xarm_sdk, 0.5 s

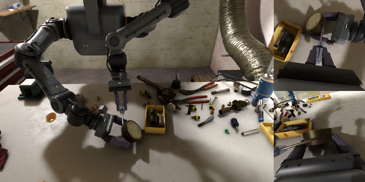R 606 195 25, 7 89 -44, 100 -7 3, 94. L 500 166 77, 51 7 -86, 13 -99 0, 22. Base. Camera 1095 251 555, -83 -2 -55, -1 100 -2
right.set_servo_cartesian([605.7, 195.2, 24.8, 176.2, -63.8, 89.5])
right.set_gripper_position(850)
left.set_servo_cartesian([500.0, 166.3, 76.6, -180.0, -31.2, 7.4])
left.set_gripper_position(196)
base.move(0.0, 0.0, 0.0)

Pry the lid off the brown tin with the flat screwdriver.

right.set_servo_cartesian([605.6, 195.4, 25.1, 176.0, -63.7, 89.7])
right.set_gripper_position(648)
left.set_servo_cartesian([500.1, 166.5, 77.0, -180.0, -31.3, 7.4])
left.set_gripper_position(0)
